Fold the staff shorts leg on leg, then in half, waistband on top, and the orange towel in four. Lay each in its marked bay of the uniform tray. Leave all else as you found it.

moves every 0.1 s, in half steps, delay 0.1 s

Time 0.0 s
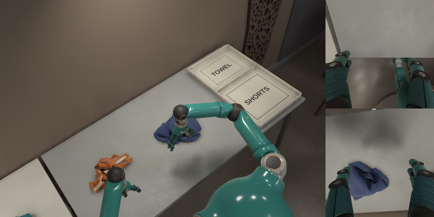C550 R504848486500600500418500443126t500425646i512574647m488574647e571816502 L436845405500600500582501557126t500575645i512426647m488426647e434806333

hold
B502498500
B507493500
B513486500
B519479500
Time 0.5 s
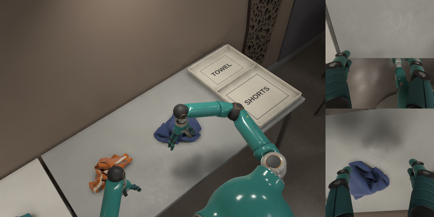C550 R505848490500600500418501443126t500425646i512574647m488574647e572816506 L436845408500600500582500557126t500575645i512426647m488426647e435806337

B525474500
B529470500
B531468500
B532467500
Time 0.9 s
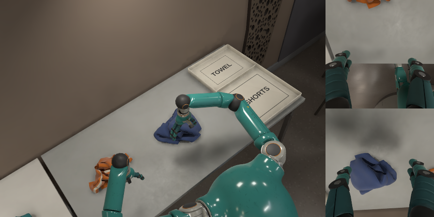C550 R508848507500600500418500443126t500425646i512574647m488574647e576816523 L440845426500600500582500557126t500575645i512426647m488426647e438806354

B532467500
B530468500
B527472500
B522477500
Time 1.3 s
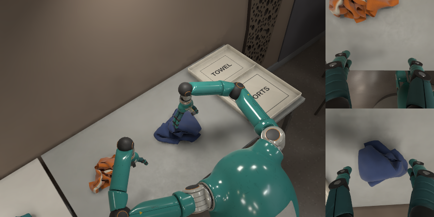C550 R512848526500600500418500443126t500425646i512574647m488574647e579816542 L443845445500600499582501557126t500575645i512426647m488426647e442806373

B516483500
B510490500
hold
hold
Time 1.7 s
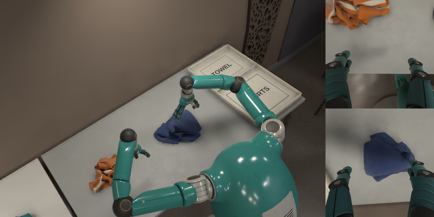C550 R513848533500600500418500443126t500425646i512574647m488574647e581816549 L445845452500600499582501557126t500575645i512426647m488426647e443806380

hold
hold
hold
hold
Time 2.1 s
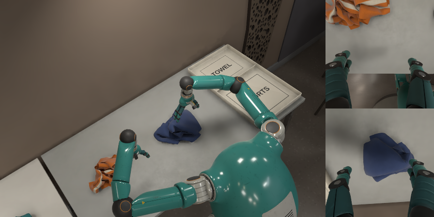C550 R513848533500600500418500443126t500425646i512574647m488574647e580816549 L445845451500600500582501557126t500575645i512426647m488426647e443806379

hold
R500500500t500501500i500499500m500499500 L500500503t500499500i500501500m500501500
R501500507t500503501i500498501m500498501 L503500519t500497501i500502501m500502501
R499500517t500508503i500494502m500494502e507488502 L503502537t500492503i500506502m500506502
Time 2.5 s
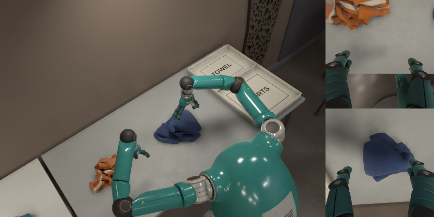C550 R513848533500600500418500443126t500426646i512573647m488573647e581816549 L445845453500600500582500557126t500574646i512427647m488427647e442809382

R498502525t500503500i500499500m500499500e513476502 L506504556t500497500i500502500m500502500e477540571
R498502528t500508503i500494502m500494502e513470502 L510504569t500492503i500507502m500507502e478524578
R500502530t500499498i500500499m500500499e513474502 L512504574t500501498i500500499m500500499e487510579
R498500531t500501499i500498499m500498499e511476501 L514506573t500499498i500502499m500502499e491502572
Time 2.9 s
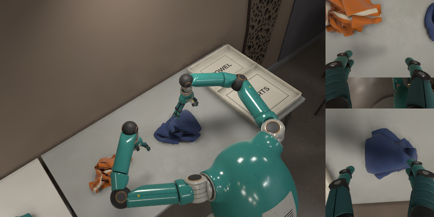C550 R513849540501600500418500443119t500432647i512568648m488568648e583811549 L447846469500600499582501557119t500568647i512432648m488432648e437815398

R498502531e510476499 L513508572e494496566
R495502531t500505499i500495499m500495499e507476499 L513510572t500495499i500506499m500506499e502490562
R495504531t500503499i500497499m500497499e502488499 L514512570t500496500i500504500m500504500e505484563
R495502531t500506499i500493499m500493499 L514510570t500492500i500507500m500507500e506488561
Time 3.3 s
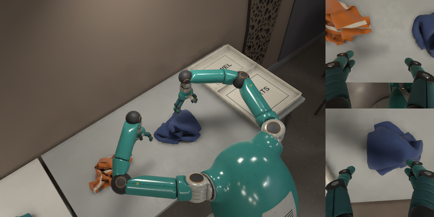C550 R512849546500600500418500443112t500435646i512564647m488564647e584806549 L449848482500600499582501557112t500565646i512436647m488436647e437813413

R495504531t500503500i500498500m500498500 L517512570t500497500e509492564
R494506532t500510502i500492502m500492502 L517514570t500494500i500508500m500508500e512496564
R492506534501498502500t500503500i500495500m500495500 L518514569t500493500i500504500m500504500e513502560
R491506532t500508500i500491500m500491500 L518514569t500492500i500504500m500504500
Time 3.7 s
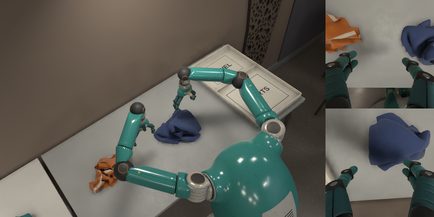C550 R511850553500600500418500442099t500442647i512558648m488558648e583807549 L453851498500600499582501557098t500558646i512443647m488443647e440812427

R492508531t500501499i500501499m500501499 L520518568t500493500i500504500m500504500
R491508532t500507500i500495500m500495500 L521518569t500493500i500508500m500508500
R491512532t500501500i500496500m500496500 L521520567t500501500i500503500m500503500
R491514532t500504500i500496500m500496500 L523522565t500493500i500509500m500509500
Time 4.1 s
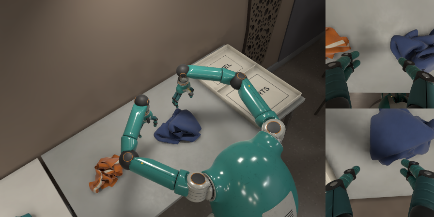C550 R509852560500600500418500442089t500447646i512553647m488553647e581808548 L457855513500600499582501557085t500551646i512449647m488449647e445814442

R489516533t500501500i500496500m500496500 L524526564t500499500i500504500m500504500
R488518532t500502500i500496500m500496500 L523530562t500492500i500508500m500508500
R488522532 L523532562t500494500
R487522530t500503500i500496500m500496500 L525532561t500492500
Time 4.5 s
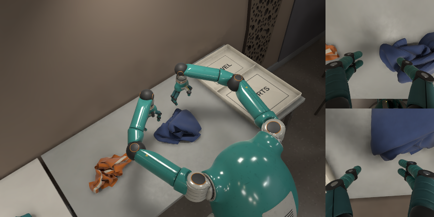C550 R506856567500600500418500442083t500448646i512549647m488549647e577810546 L462861527500600499582501557073t500545646i512455647m488455647e452817455

R490520528i500496500m500496500 L522528552i500505500m500505500
R491518524t500503500i500496500m500496500 L520524544503500500500t500500499i500505500m500505500
R492514518t500503500i500496500m500496500 L515518532t500498500i500505500m500505500
R494510511t500503500 L511514522t500494499
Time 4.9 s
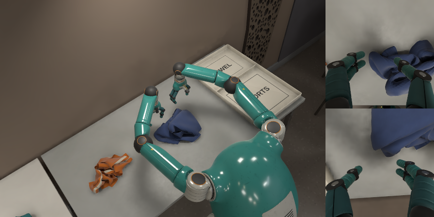C550 R504860572500600500418500442075t500452646i512544647m488544647e573812545 L467866537500600500582500558064t500541645i512461647m488461647e459819463

R498504507t500503500 L505508512t500497500
Rt500503500 Lt500495499i500505499m500505499
Rt500501500i500498500m500498500 Lt500501501i500501500m500501500
Rt500506499i500494499m500494499
Rt500500499i500499500m500499500 L501500502500498500500t500500501i500500501m500500501
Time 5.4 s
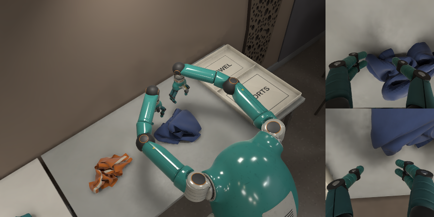C550 R504861573500600500418500442071t500454646i512543647m488543647e572812544 L467867538500600500582500557057t500537645i512464647m488464647e460820464

Rt500506499i500496499m500496499 L508506503500492500500t500499500i500501500m500501500
Rt500499500i500503500m500503500 L515514505500486500500t500496500i500504500m500504500
L519526507499480498500t500496499i500503499m500503499
L522532507499476498500t500489498i500508499m500508499
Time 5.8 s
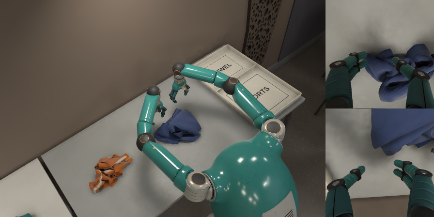C550 R504861573500600500418500442065t500458645i512540646m488540646e572812544 L469869539500600500577500563054t500536646i512465647m488465647e461821466

L522536507500476500500t500497500i500502500m500502500
L520538504500480500500t500490498i500508499m500508499
L514538501500484500500t500502501i500500501m500500501
L511534501500486500500
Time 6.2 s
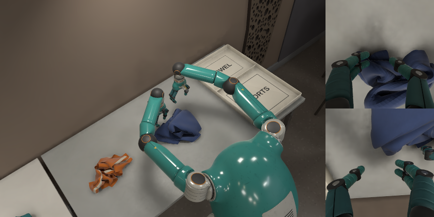C550 R504861573500600500418500442069t500456646i512542646m488542646e572812544 L474877540500600499566500575040t500528645i512471646m488471646e462826467

L508526501500490500500
L504518499500494500500i500499500m500499500
hold
L500502500
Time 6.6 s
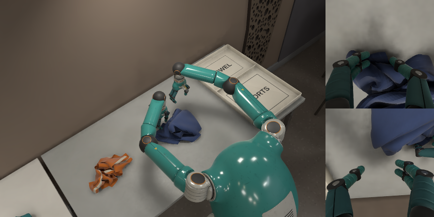C550 R504861573500600500418500442069t500456646i512543646m488543646e572812544 L475882540500600499561500580045t500532646i512469647m488470647e463828467

Lm500499500
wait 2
L500502500
L500504500
L500508500
L500508500
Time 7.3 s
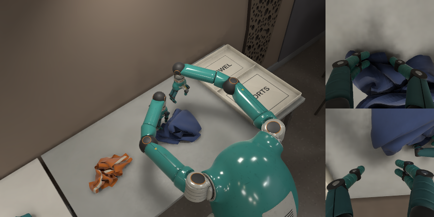C550 R504861573500600500418500442069t500456646i512543646m488543646e572812544 L475883540500600500561500580045t500532646i512469647m488469647e463828467

L500508500
L500510500m500499500
L500510500
L497510500m500498500
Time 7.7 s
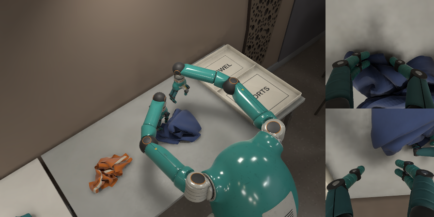C550 R504861573500600500418500442069t500456646i512543646m488543646e572812544 L475884540500600499561500580045t500532646i512469647m488470646e463829467

L497510500
L500512500
L500512500
L500500500m500497501
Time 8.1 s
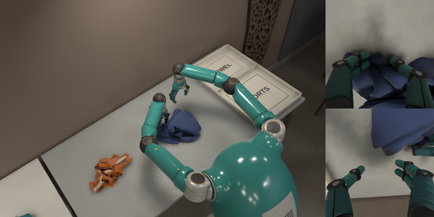C550 R504861573500600500418500442069t500456646i512543646m488543646e572812544 L475886540500600499561500580045t500532646i512469647m488470646e463829467

hold
hold
Lm500497501
hold
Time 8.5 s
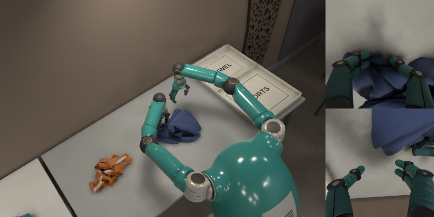C550 R504861573500600500418500442069t500456646i512543646m488543646e572812544 L475885540500600499561500579046t500532646i512469647m488469646e463829467

hold
Lm500497501
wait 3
L499502498
L499504498
hold
Lm500497502
Lt500499500i500501500m500499501
Lt500494499i500505499m500504500
Lt500498500i500501500m500501500
L500506500t500493499i500506499m500506499
L500504500t500497500i500504500m500504500
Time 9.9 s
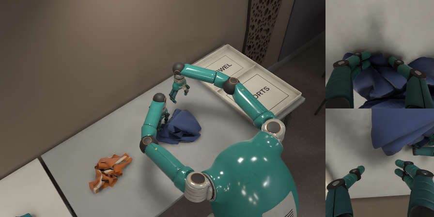C550 R504861573500600500418500442069t500456646i512543646m488543646e572812544 L475886540500600499561501580040t500528645i512472646m488471646e463829467

Lt500494498i500505499m500505499
Lt500500501i500501500m500500501
L500502500t500498500i500501500m500501500
L500504500t500494499i500504499m500504499
Lt500491498i500507499m500507499
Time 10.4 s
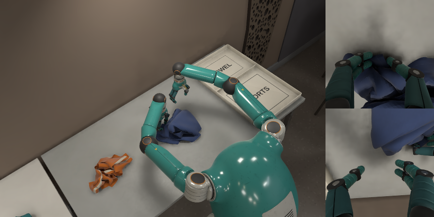C550 R504861573500600500418500442069t500456646i512543646m488543646e572812544 L475886540500600499561500579032t500524645i512476646m488475646e463830467

Lt500494498i500505499m500505499
Lt500498500m500503500
L501502502i500501501
L500504500t500502501i500500501m500500501
L500504500i500499501
